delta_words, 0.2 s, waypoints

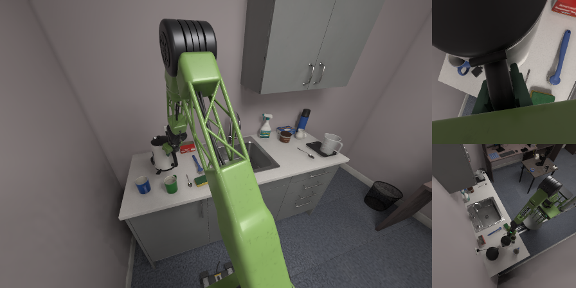R -298 603 787, -39 86 34, 63 -3 78, 24. Base. Camera 846, 0 55 83, 100 0 0

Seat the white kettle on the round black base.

R left 41 away 18 cw 2 close 24 B500500500
